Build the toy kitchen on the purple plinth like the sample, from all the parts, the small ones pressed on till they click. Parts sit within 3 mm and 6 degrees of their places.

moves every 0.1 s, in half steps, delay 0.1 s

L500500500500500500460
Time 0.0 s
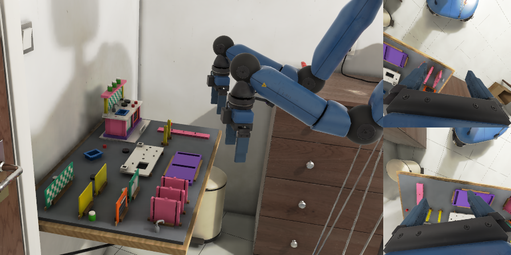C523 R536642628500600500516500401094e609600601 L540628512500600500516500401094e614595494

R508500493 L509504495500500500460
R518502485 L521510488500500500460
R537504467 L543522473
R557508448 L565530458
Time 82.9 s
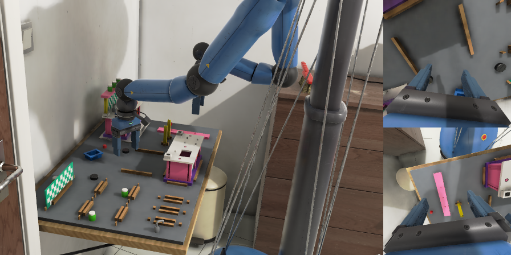C523 R519656658500600500481500402094e594605629 L455678600500600500433500426072e517593557

L500502500
hold
hold
hold
L502500499 B502500500
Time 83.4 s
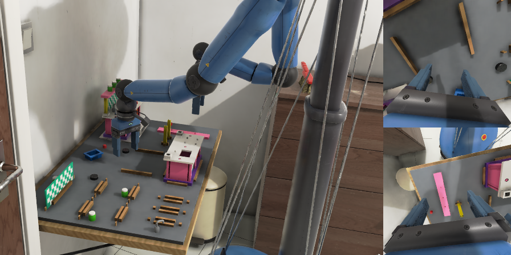C523 R519656658500600500481500402094e593605629 L455679601500600500432500426072e517592557

B507500501
B514500501
B522500501
B528500502
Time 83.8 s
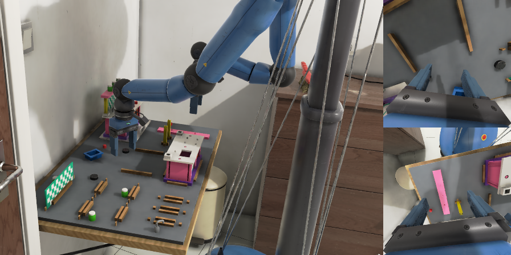C523 R516655658500600500481500402094e591605630 L452678601499600500433500426072e514593558

B532499503
B533499503
B533500502
B530500502
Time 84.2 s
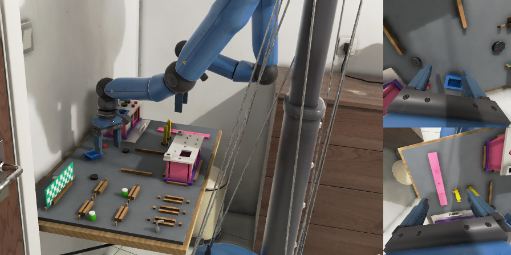C523 R500656661500600500482500402094e577605633 L437679603500600500433500426072e501593560

B527500502
B521500502
B515500501
B507500500
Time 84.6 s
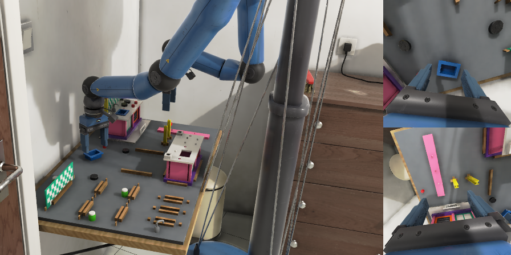C523 R489656663500600500482500402094e565605635 L426679604500600500434500425072e489593562

hold
hold
hold
hold
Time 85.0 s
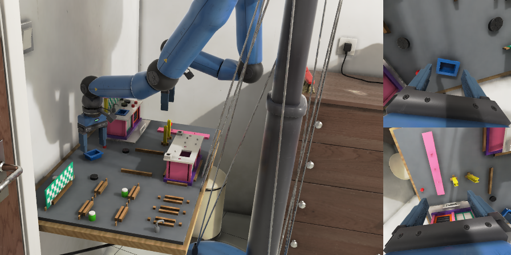C523 R489656663500600500482500402094e563605635 L426679604500600500434500425072e488593562

hold
hold
hold
hold
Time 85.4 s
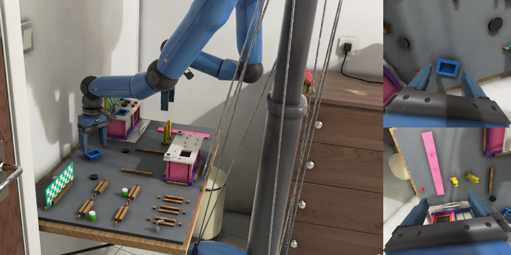C523 R488656663500600500482500402094e563605635 L425679604500600500434500425072e488593562

hold
hold
hold
L500500500
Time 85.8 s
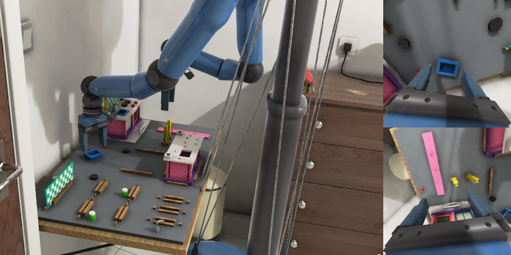C523 R489656663500600500482500402094e563605635 L426679604500600500434500425072e488593562

hold
hold
hold
L499512498
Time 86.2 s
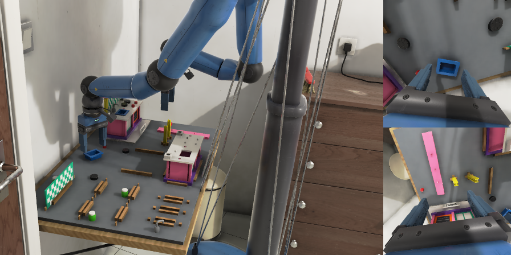C523 R488656663500600500482500402094e563605635 L425679604500600500434500425072e488593562

L496524498
L494526500
L496524501
L498514501
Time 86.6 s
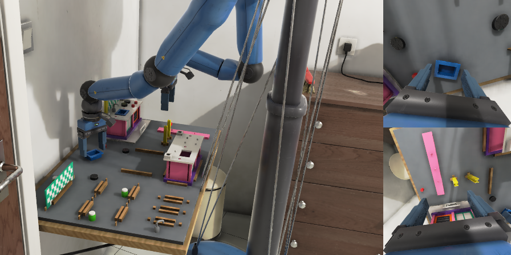C523 R489656663500600500482500402094e563605635 L425684604500600500434500425072e485591564

hold
hold
L502500499500500500460
L500500500500500500460
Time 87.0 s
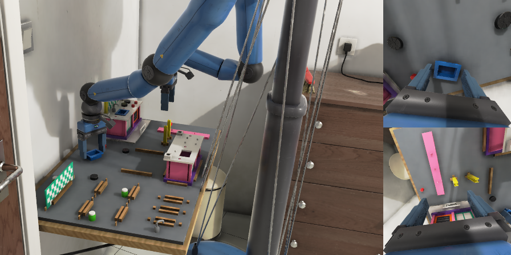C523 R489656663500600500482500402094e563605635 L425685604500600500434500425072e484589565

L498500501500500500460
hold
L500500500500500500460
L502500499500500500490
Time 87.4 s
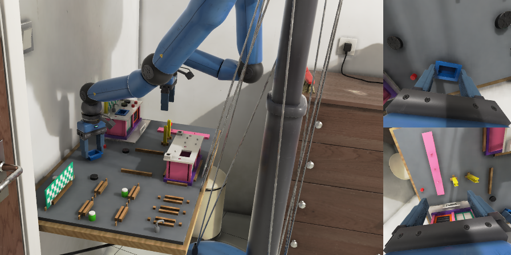C523 R488656663500600500482500402094e563605635 L424685604500600500434500425057e483589565

L502498499500500500490
L500498500500500500490
L500500500
hold
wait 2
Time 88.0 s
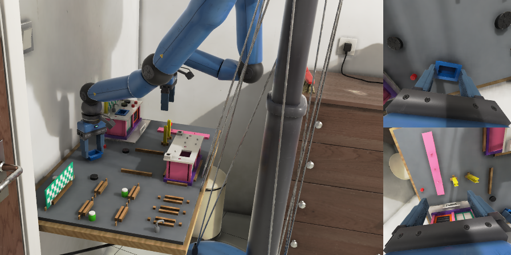C523 R488656663500600500482500402094e563605635 L425685604500600500434500425057e484589565

hold
R489498491500500500460 L502484499
R475494479500500500460 L504468499
R455490465500500500460 L523456493500494500500
R439488452 L546448487500488500500
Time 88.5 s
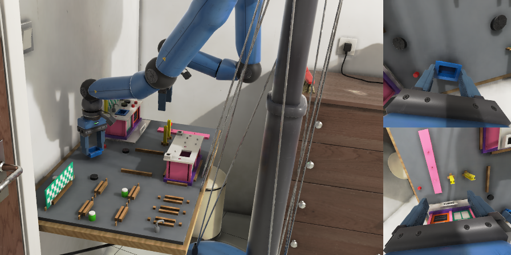C523 R485655660500600500482500402093e562605637 L426680604500600500434500425057e486591563

R430488442500500500460 L568452479500484500500
R423488437500500500470 L585460473499482498500
R420492437 L593466471500480497500
R417498436 L595468472500478497500
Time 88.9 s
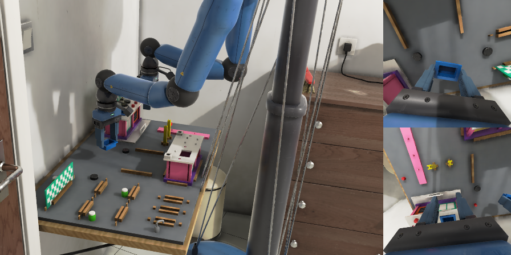C523 R468653647501600501482501402041e549607641 L441670599500600500444500417057e503601553

R417506436 L595468472499478498500
R420512437 L595466472500478500500
R423524440498500501500 L595466472500478500500
R427536442 L595468472499478498500
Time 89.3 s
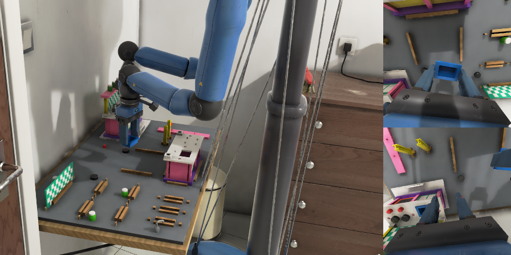C523 R450655633501600501482501402041e531605640 L462663593499600500458500409057e520606542

R437554451 L593468471500478497500
R451574463 L593468471500478497500
R471582478 L589470475499480498500
R488580492 L581472478500482500500
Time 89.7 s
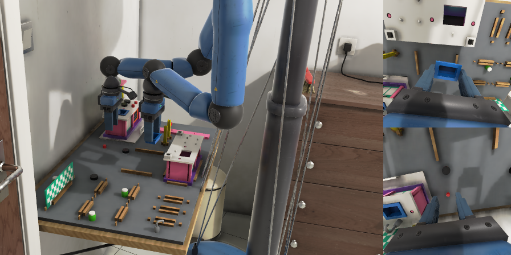C523 R438668623501600501482501402041e517601636 L482655587500600500474500404057e534606529

R497562500 L560488484500486500500
R501540502 L535506489500492497500
R501522502 L515514496
R500512500 L504512499
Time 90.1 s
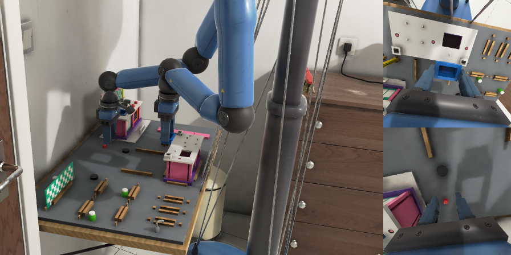C523 R437680623500600500482500402041e513600635 L493654583501600500482500402057e539605520

R498506501 L501508502
hold
R500502500 L500502500
hold
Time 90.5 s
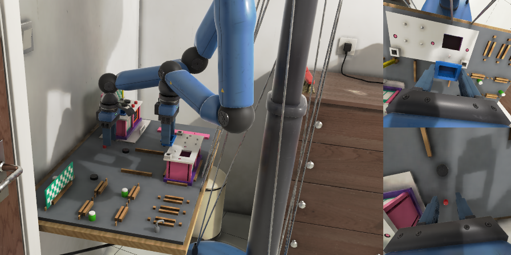C523 R437681623500600500482500402041e512599635 L493656583501600500482500402057e540604519

hold
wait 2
R501500502
R503498500
R503498500
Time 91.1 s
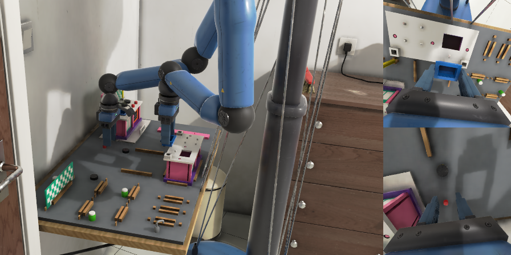C523 R437682623500600500482500402041e512599635 L493656583501600500482500402057e540604519

hold
R500500500
hold
B496500500
B486500500
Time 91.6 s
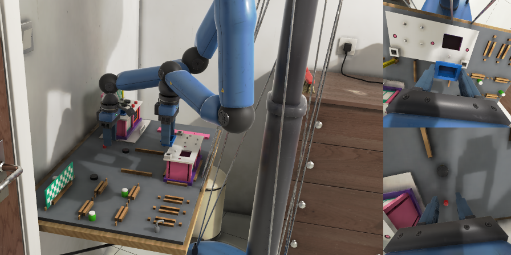C523 R437682623500600500482500402041e513599635 L493656583501600500482500402057e540604519

B472500500
L509498498500500503500 B464500500
B467500500
B480500500
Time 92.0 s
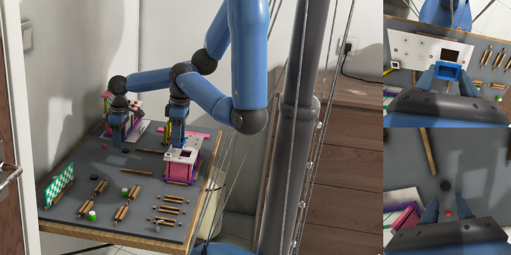C523 R449682621500600500482500402041e522599634 L504656581500600500482500402057e550604517

L496500501
hold
hold
hold
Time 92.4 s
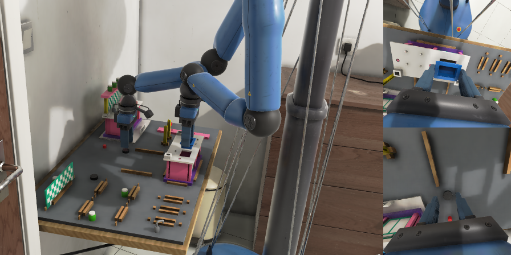C523 R452682620500600500482500402041e528600633 L508656581500600500482500402057e555604516

hold
hold
hold
hold
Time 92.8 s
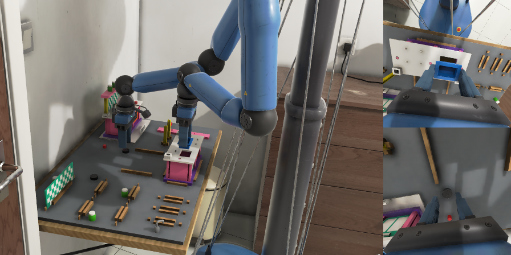C523 R452681620500600500482500402041e527599633 L508656581500600500482500402057e554604516

hold
B500500500
hold
hold
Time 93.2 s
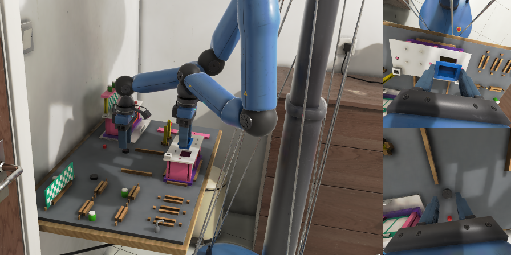C523 R452682620500600500482500402041e527600633 L507656581500600500482500402057e555604516

hold
hold
hold
hold
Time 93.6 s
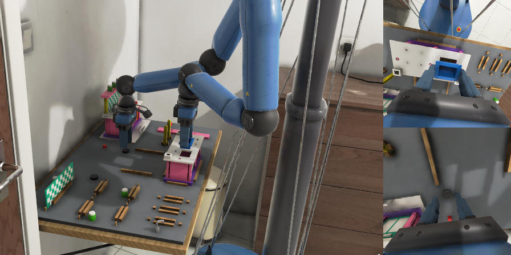C523 R453681620500600500482500402041e528599633 L508656581500600500482500402057e555604516

hold
hold
L500510500
L499520498
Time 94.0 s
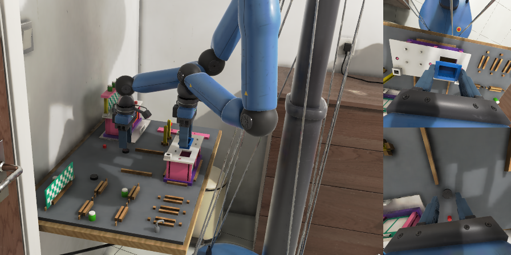C523 R452682620500600500482500402041e527599633 L508656581500600500482500402057e555604516

L497522500
R500500500 L498518501
L500512500
L500508500
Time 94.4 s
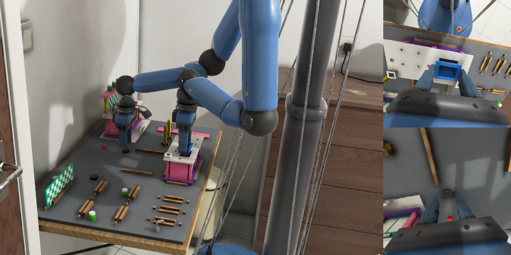C523 R452682620500600500482500402041e528600633 L507661581500600500482500402057e555604516

hold
hold
L500500500
L500502500
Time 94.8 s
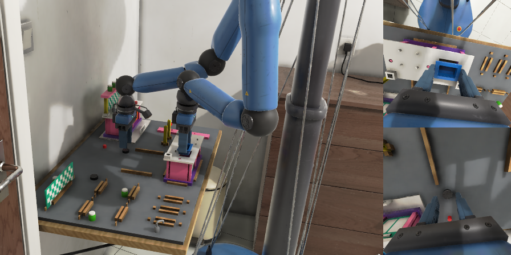C523 R452682620500600500482500402041e528600633 L507661581500600500482500402057e555604516

hold
hold
hold
L504502499
L507506499
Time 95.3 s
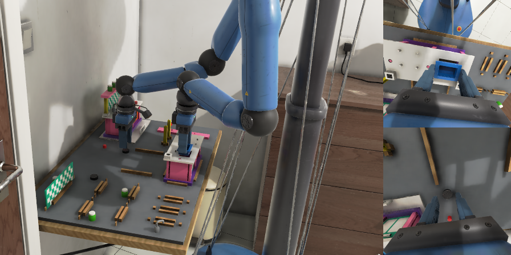C523 R452682620500600500482500402041e528600633 L507662581500600500482500402057e555604516

L504510499
L500514500
L500520500
L500520500
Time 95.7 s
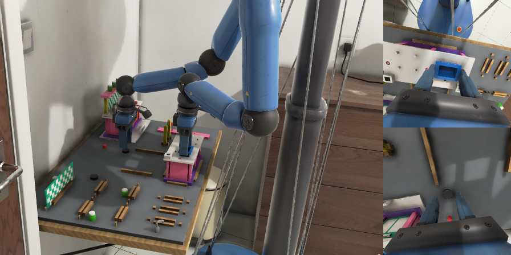C523 R452682620500600500482500402041e528600633 L508664580500600500482500402057e555604516

L500512500
hold
hold
hold
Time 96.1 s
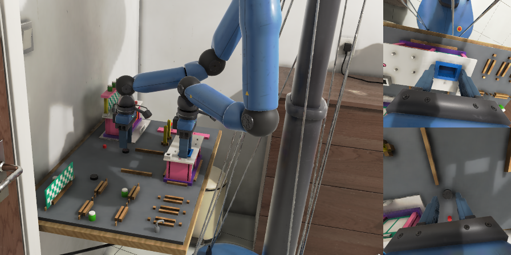C523 R452682620500600500482500402041e528599633 L508666581500600500482500402057e555604516

L500500500
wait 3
R500512500 L500500500500500500510
R500526500
R500532500
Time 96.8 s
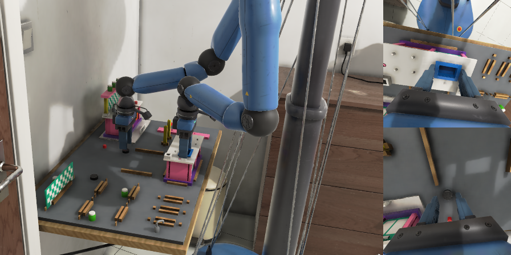C523 R452684620500600500482500402041e527599633 L508666581500600500482500402057e555604516

R500530497
R502518499
R500504500
L500500500
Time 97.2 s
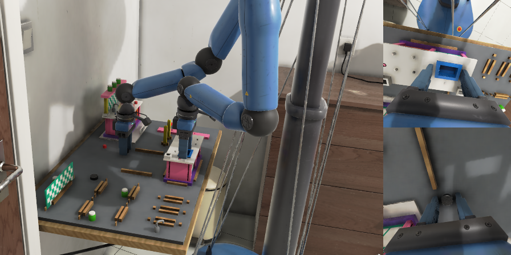C523 R452689620500600500482500402041e525598632 L508666581500600500482500402066e555604516

R500498500500500500460
hold
hold
hold
hold
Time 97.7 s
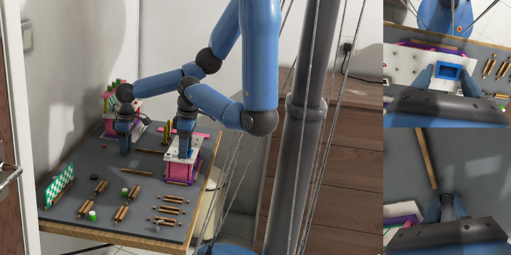C523 R452688620500600500482500402026e525598632 L508666581500600500482500402066e555604516

hold
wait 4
R497500500
L497500500
hold
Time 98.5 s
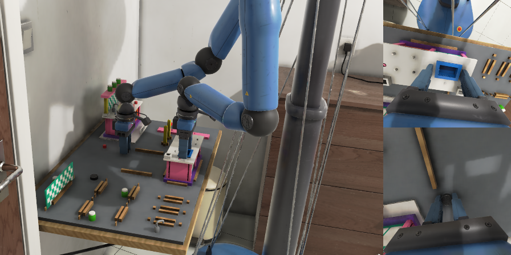C523 R452688620500600500482500402025e524598632 L508666581500600500482500402067e555604516

L500500500
hold
L500498500
L500486500
R502498499 L500472500500500500474
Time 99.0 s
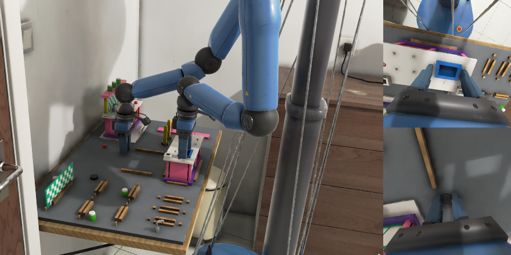C523 R452688620500600500482500402025e524598632 L508666580500600500482500402067e555604516

R503486500 L492462499500498500500
R507468499 L480460498500494500500
R527452495 L463468497500484500500
R553442492 L445478494500474500500
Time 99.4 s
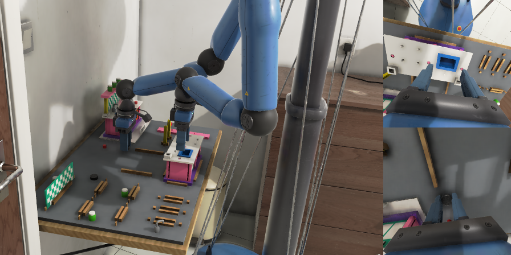C523 R453684619500600500482500402025e527599632 L505658580500600500486500401063e555605517

R575446489 L428486493498468501500
R588454486 L417490492498464501500
R595460485 L411490491500462500500
R595460485 L410490490500464500500
